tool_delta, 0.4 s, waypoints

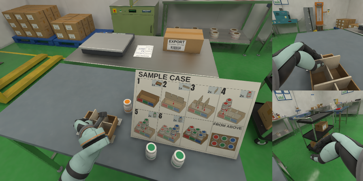R 501 399 226, -4 57 82, 100 0 5, 14, tips 12 26 104, 18 53 106, 4 52 105. L -234 499 331, 4 72 70, 98 9 -15, 0, tips 14 -33 104, 18 -42 105, 5 -43 105. Base. Head 20 36. Camera 570, -4 69 72, 100 5 0

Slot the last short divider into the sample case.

R500500500500500500501t500500500m500500500 L492501507500500500501t504471483i496522487m499510494 B500500500
